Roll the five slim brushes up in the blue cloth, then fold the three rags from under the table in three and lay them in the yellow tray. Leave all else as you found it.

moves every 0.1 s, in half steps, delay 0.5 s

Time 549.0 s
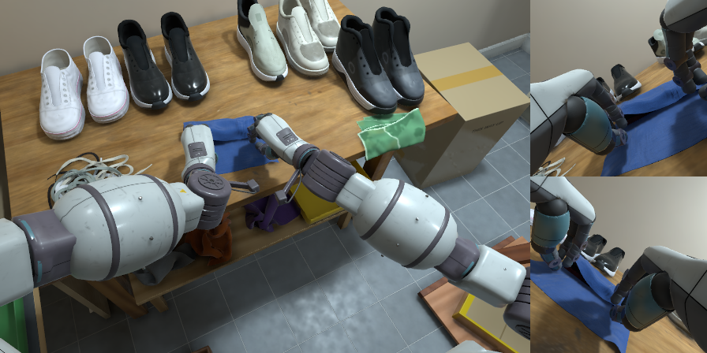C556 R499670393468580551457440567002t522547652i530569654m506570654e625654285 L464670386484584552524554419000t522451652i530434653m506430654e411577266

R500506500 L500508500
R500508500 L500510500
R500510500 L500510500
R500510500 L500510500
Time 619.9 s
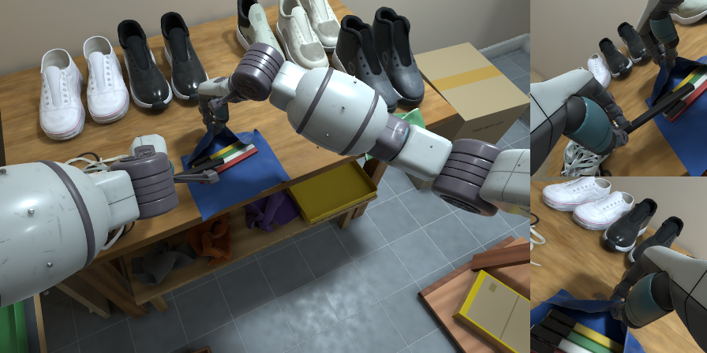C556 R473663401490599492440500580000t521551652i530568655m506565653e597631337 L447655355489598514535517408006t522455653i530428654m506429655e397553242

hold
R502500499499500502500 L506502505
R502500501 L511506509500498500500
R502500501495498506500 L517512514500496500500
R501500502494496508500 L520514517499494502500
R501502502494496508500 L523514520499494502500m500506498
R501502502494498508500 L523514520501494502500
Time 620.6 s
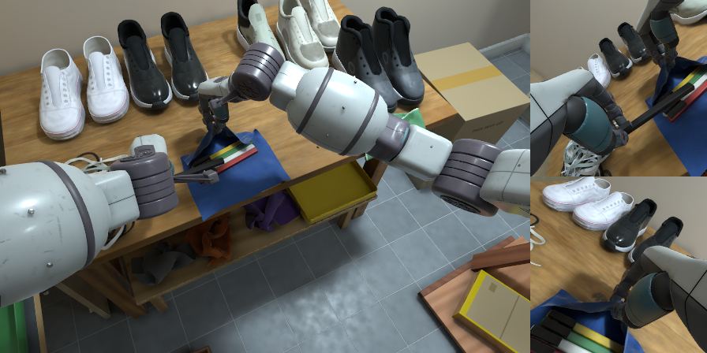C556 R473663401490599492440500580000t521551652i530568655m506565653e598631337 L447655355489598514535517408006t522455653i530428654m506429655e397553242

R502500501495498506500 L522516518501494502500e512514540
R502500499497498503500 L522516518e514512540
L523514520499494502500e514514540
L523514520e516516539
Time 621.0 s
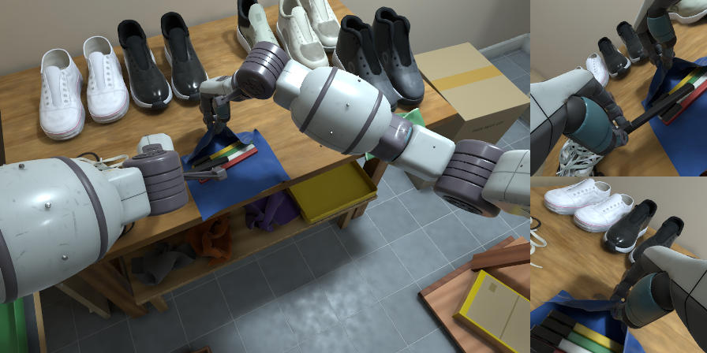C556 R473663401486598489438500579000t521551652i530568655m506565653e599631337 L451657358488598513537517409006t522455653i530428654m506429655e399556249

L522516518498494501500e515518537
L521512521501492502500e517516537
L521512521501492502500e520516538
L521512523501492502500
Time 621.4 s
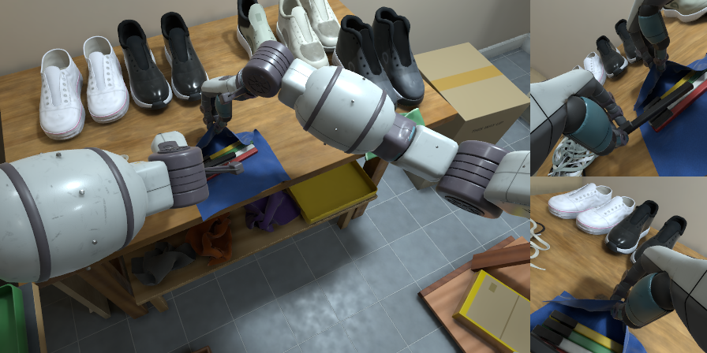C556 R473663401483598486437500578000t521551652i530568655m506565653e600632337 L455660361487598513540517410006t522455653i530428654m506430655e402559255

L520512523
L516508526
L515504529
L512504528
